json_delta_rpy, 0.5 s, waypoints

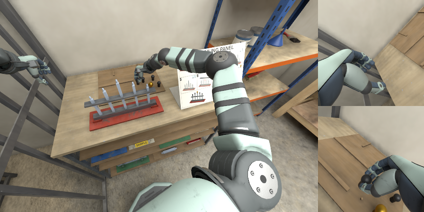R 680 -217 102, 6 36 -93, 100 -1 7, 18, tips 13 22 104, 18 53 106, 3 52 105, -10 47 102. L 672 146 272, 14 -8 -99, -97 20 -15, 46, tips 13 -10 104, 18 -68 105, 3 -68 105, -11 -69 102. Base. Head -30 52. Camera 121 -40 575, 53 -31 -79, -50 -86 0

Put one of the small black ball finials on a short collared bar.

{"right": {"position": {"x": -0.3, "y": 83.8, "z": 75.9}, "rotation": {"roll": 2.2, "pitch": 0.8, "yaw": 5.5}, "grip": 0.05, "thumb": {"thumb_x": 1.1, "thumb_y": 13.6, "thumb_z": -3.9}, "index": {"index_x": -0.5, "index_y": -8.8, "index_z": -2.9}, "middle": {"middle_x": 0.3, "middle_y": -3.7, "middle_z": -1.3}, "ring": {"ring_x": 0.0, "ring_y": 0.6, "ring_z": 0.0}}, "left": {"position": {"x": 0.0, "y": 0.5, "z": -0.1}, "thumb": {"thumb_x": 0.0, "thumb_y": -0.1, "thumb_z": 0.0}, "index": {"index_x": 0.0, "index_y": -0.2, "index_z": 0.0}, "middle": {"middle_x": 0.0, "middle_y": -0.1, "middle_z": 0.0}, "ring": {"ring_x": 0.0, "ring_y": -1.0, "ring_z": 0.0}}}
